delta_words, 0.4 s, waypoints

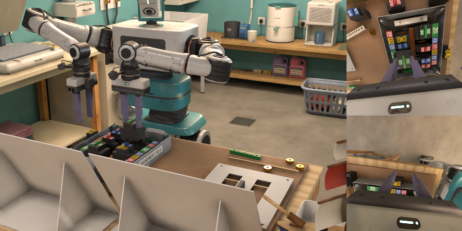R -347 637 1755, 0 100 0, 47 0 88, 58. L -147 602 1588, 0 100 0, -89 0 46, 41. Base. Camera 749, 0 34 94, 100 1 0

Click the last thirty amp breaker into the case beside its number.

R right 0 L left 1 down 30 tipaway 0 close 10
